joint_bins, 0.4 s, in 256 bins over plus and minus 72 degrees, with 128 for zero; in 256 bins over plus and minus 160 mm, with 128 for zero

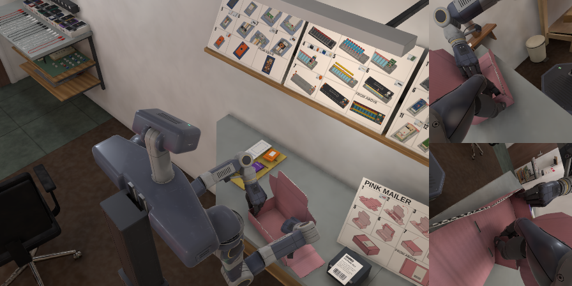R joints -7 16 19 80 34 -86 -119, 498 -152 21, 44 0 -90, -13 99 -7, 0, tips 27 54 117, 18 60 125, 4 50 121, -12 55 122, -26 56 109. L joints -4 27 -6 71 40 -99 -82, 444 48 43, -8 1 -100, 14 99 0, 0, tips 15 -42 124, 15 -63 124, 6 -45 63, -10 -43 56, -22 -42 51. Torso joints 696. Base. Camera -369 -809 1545, 44 59 -68, 78 -63 -5

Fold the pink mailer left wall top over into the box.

128 128 128 127 128 128 128 0 128 128 128 128 128 128 128 128 128 128 128 128 128 128 128 128 127 128 124 128 132 125 0 126 139 138 125 117 137 128 127 127 128 128 128 128 128 128 128 128 128 128
